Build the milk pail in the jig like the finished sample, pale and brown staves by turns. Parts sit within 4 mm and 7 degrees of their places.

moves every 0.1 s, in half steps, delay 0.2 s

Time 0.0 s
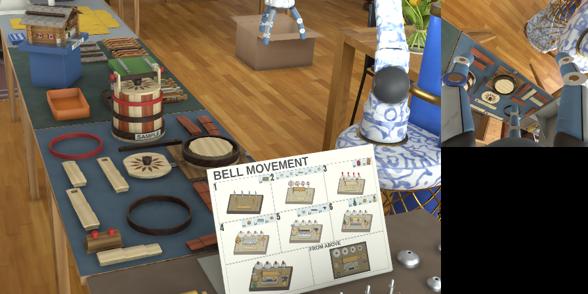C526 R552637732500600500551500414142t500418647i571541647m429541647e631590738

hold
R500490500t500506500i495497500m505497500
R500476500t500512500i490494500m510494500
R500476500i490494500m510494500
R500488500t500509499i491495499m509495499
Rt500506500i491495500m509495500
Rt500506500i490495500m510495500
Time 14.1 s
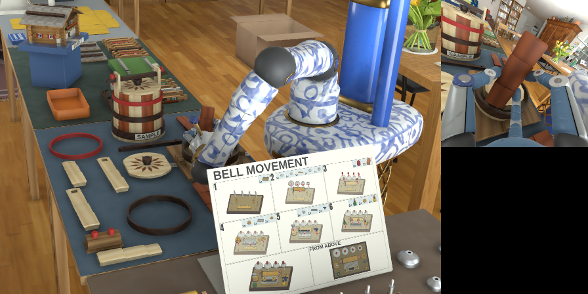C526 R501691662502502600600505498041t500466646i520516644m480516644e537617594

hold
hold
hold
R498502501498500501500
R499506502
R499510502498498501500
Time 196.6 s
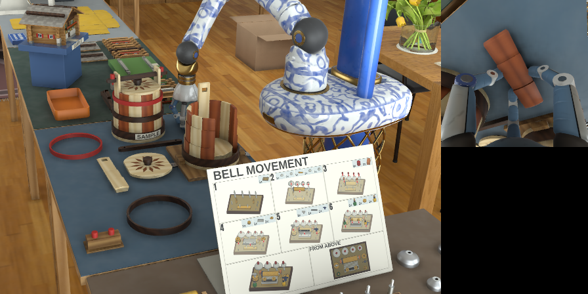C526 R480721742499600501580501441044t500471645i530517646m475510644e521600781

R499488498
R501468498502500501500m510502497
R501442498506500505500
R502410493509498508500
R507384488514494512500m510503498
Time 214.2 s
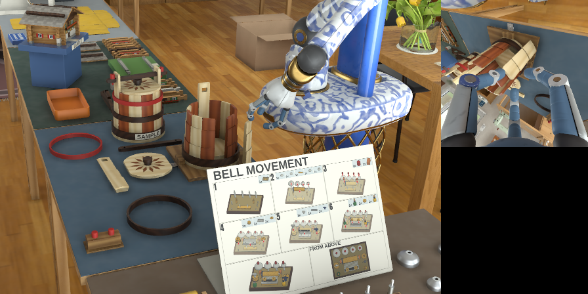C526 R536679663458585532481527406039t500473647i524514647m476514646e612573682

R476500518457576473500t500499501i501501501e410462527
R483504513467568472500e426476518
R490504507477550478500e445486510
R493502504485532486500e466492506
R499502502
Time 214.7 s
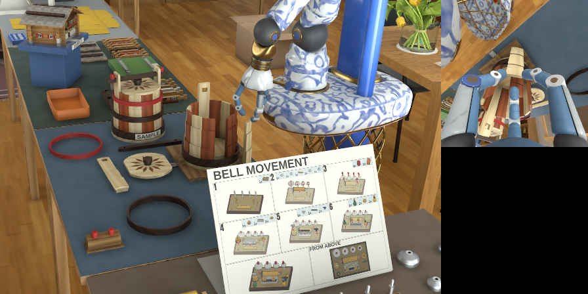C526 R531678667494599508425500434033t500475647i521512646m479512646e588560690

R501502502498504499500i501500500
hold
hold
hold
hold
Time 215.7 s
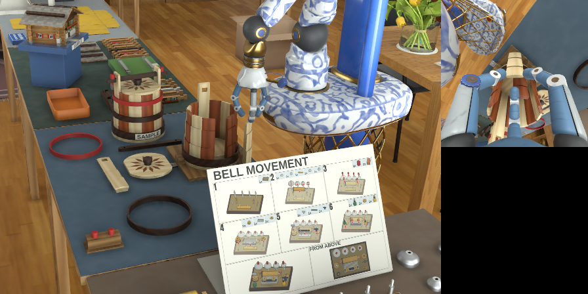C526 R530679668500600501416501446035t500475647i522513647m478512646e583559691

R500532500500498500500
R500526500
R500516500500498500500
R500508500
R500502500
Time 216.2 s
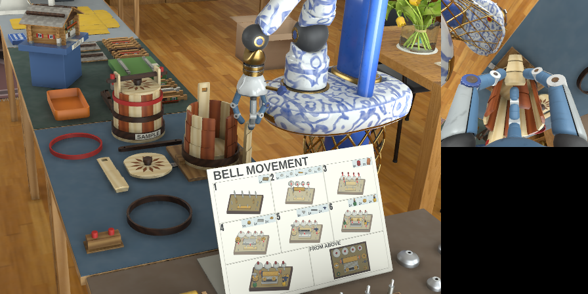C526 R530685668501600502417502445035t500475647i522513647m478512646e581562686

hold
Rt500503500i497499500m502499500
Rt500509500i493496500m507496500
Rt500512500i489494500m510494500
Rt500511500i490494500m510494500
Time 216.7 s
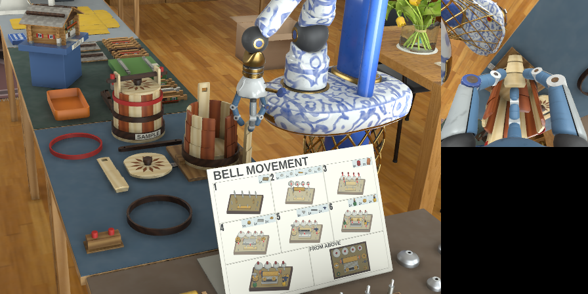C526 R530686667501600502417502444033t500476647i521512647m479512646e581562685

Rt500506500i495497500m504498500
Rt500501500i496498500m502499500
Rt500504498i495498497m506497497
Rt500508496i490495494m511493494
Rt500511494i487493491m515491491
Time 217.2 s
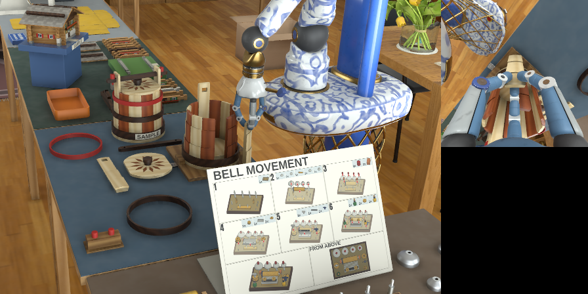C526 R530686668501600502417502444013t500487647i512507647m486508647e581562685

Ri489495494
Ri491499496m515490490
Rt500507496i492502497m514490491
Rm513490491
Rm513489492
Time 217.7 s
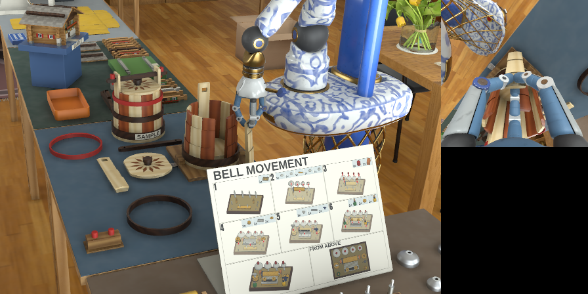C526 R530686667501600502417502444006t500491645i508502644m487508646e581562685

Rt500506497i492503498
hold
hold
Ri492504497m514488491
hold
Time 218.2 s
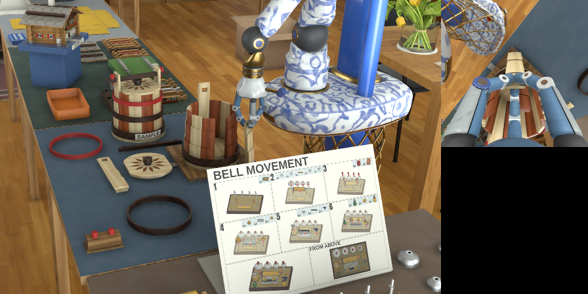C526 R530686667501600502417502444006t500491645i508503644m487508647e581562685

R499492502500498500500
R500480506501494502500
R497462524500480506500t499506497i493505498m514488490
R490444545501464510500
R486450552503460510500
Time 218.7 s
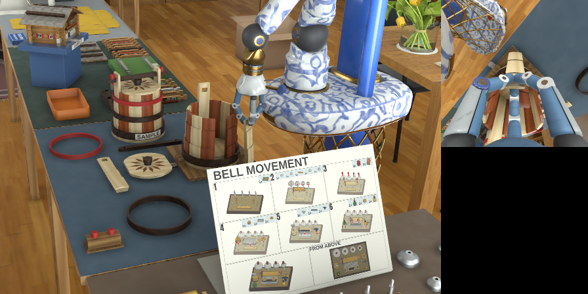C526 R530683668500600502419501441006t500491645i507503644m486507647e581561687

R486466544504466507500e500476565
R490484524504478505500t500507496i492496495m515492492
R497494509
R499498502
hold
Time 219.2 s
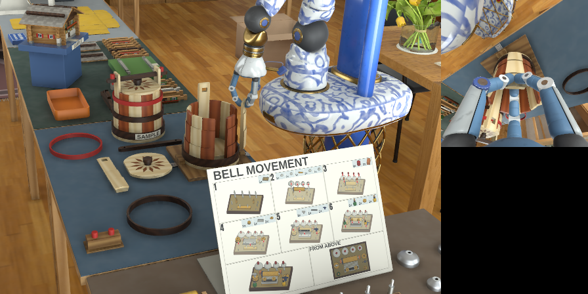C526 R527674678493600502438497421006t500491645i507503644m486508647e581554705

hold
hold
Ri491499496m514490492
hold
R496500501500502500500
R490502503501504502500
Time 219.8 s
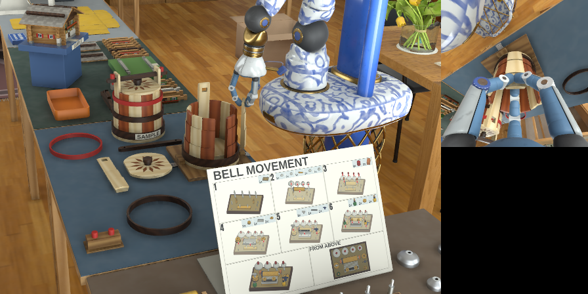C526 R527674678493600502438497422006t500491645i507502644m486508647e581554705

R483506505499506504500
R476508505499506504500
R478510504499504502500
R484512503i490500496m513489492
R492514502
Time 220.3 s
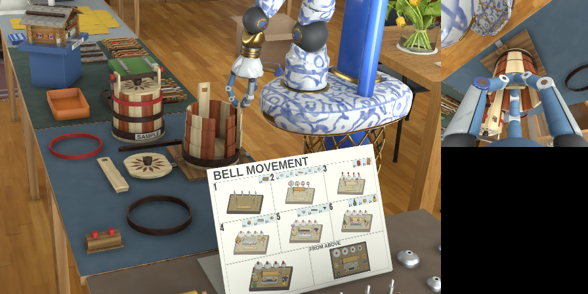C526 R524675679491600502435496424006t500491645i507502644m486508647e581554702

R496518501
R500524500
R500528500
R500526500
R501518502
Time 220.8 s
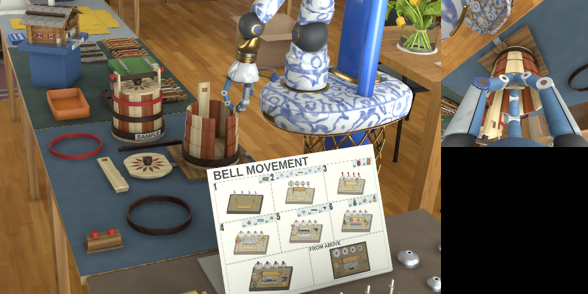C526 R522680679491600502435496424005t500491645i507502644m486507647e578556697

R501510502
hold
Rt500506497i490501496
hold
Ri492499496m513491492
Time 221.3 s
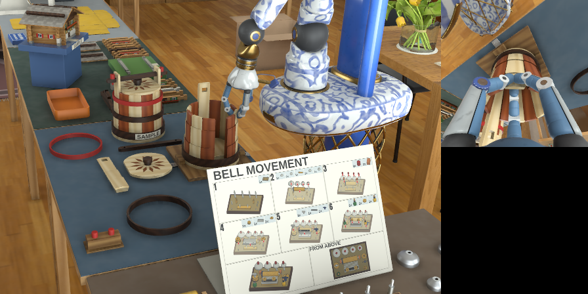C526 R522684679491600502435496424006t500491645i507502644m485508647e576557694

Rt500503499i496501498m506496497
Rt500499500i501500500m500500501
Ri501501500m499500500
Rt500498500i502501500m499500500
Rt500498500i502501500m499501499
Rt500496500i504502500m497502499
Rt500490501i508506502m494504499
Ri508506502m496503500
Rt500493501i507506502m499501500
Rt500497501
R500494500
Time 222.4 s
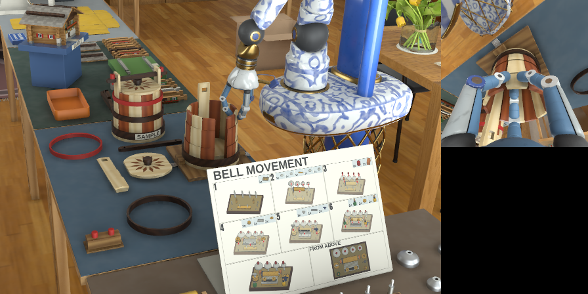C526 R522684680491600502435496424023t500481646i514507645m479511646e576558694

R500488500m501500500
R499472498
R499456498
R500438500i501501501e529482554
R502426499
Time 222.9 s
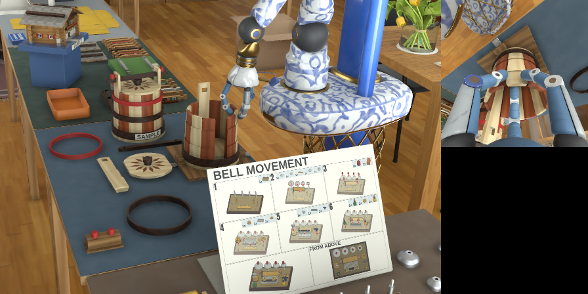C526 R522681679491600502435496424028t500478647i518510646m480511646e577556696

R502424499
R501430502
R501446502
R502462499
R500480500
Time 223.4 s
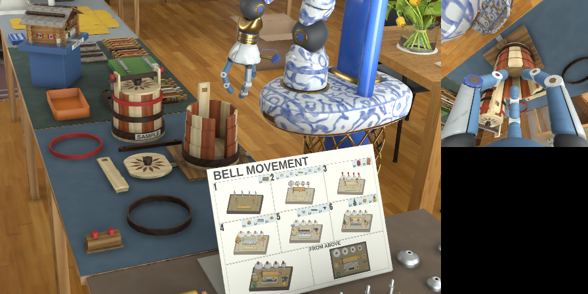C526 R522664679491600501435495424028t500478647i519511647m481511646e584552711

R500492500
hold
hold
hold
B502499495
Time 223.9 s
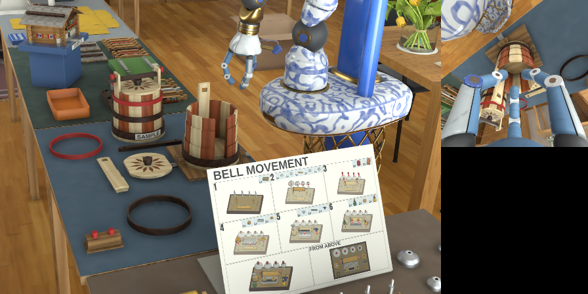C526 R522658679491600502435495424028t500478647i519511647m481511646e589553711

B505498483
B509497468
B512497454
B515496443
B518494433
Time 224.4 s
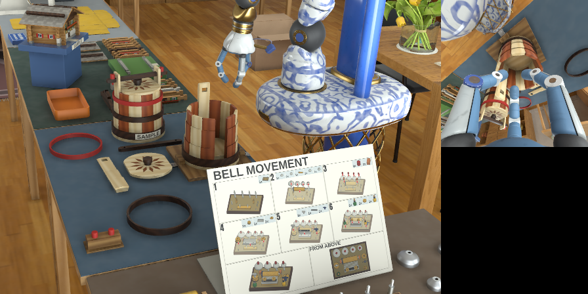C526 R516658683491600503430495428028t500478647i519511647m481511646e586553710

B520493427
B521493423
B520493424
B519494428
B517494436
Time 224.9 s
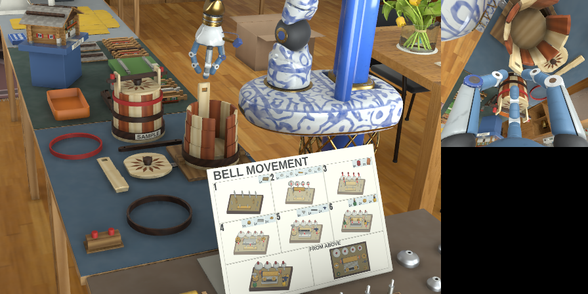C526 R495658701492600505415495448028t500478647i519511647m481511646e570553710

B515495446
B511497458
B507498472
B503499487
hold
